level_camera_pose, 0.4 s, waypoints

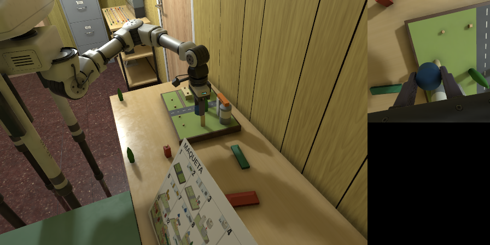R 23 549 770, 0 100 0, -30 0 95, 41. Base. Camera 686, -5 62 78, 100 8 0
R506637442500600500470500595041 B500500500

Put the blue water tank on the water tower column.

R509639448500600500473500596032
